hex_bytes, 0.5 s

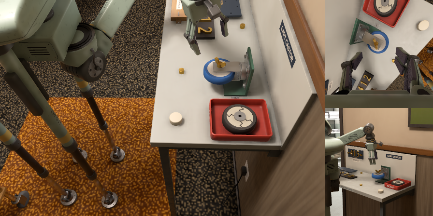R 97 495 615, 24 97 -1, -90 22 -38, 85. Camera 1549, -6 79 61, 100 8 0

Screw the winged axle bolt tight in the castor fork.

7B089D7469298A27F84B8
